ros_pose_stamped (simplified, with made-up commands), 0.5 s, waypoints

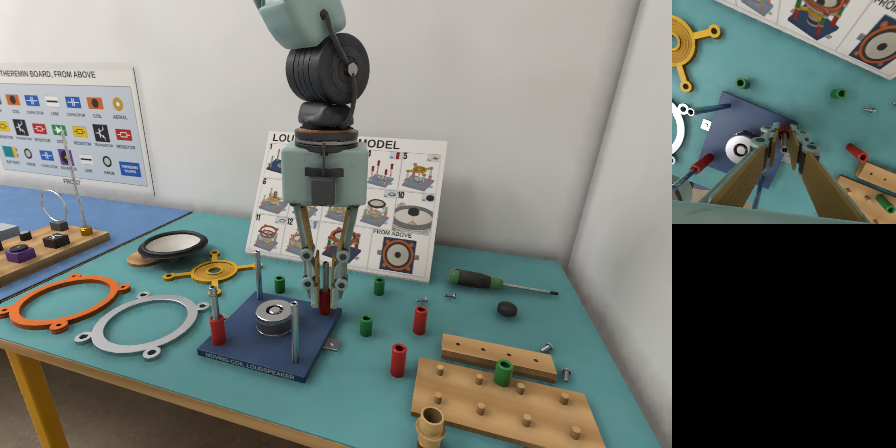R 593 -396 54, 0 0 -100, 25 -97 0, 18. Camera 96 -565 375, 89 27 -36, 30 -95 2
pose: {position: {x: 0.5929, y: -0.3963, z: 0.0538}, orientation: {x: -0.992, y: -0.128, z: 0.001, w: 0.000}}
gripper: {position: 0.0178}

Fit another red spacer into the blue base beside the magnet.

pose: {position: {x: 0.5930, y: -0.3962, z: 0.0533}, orientation: {x: -0.992, y: -0.128, z: 0.000, w: 0.000}}
gripper: {position: 0.0325}
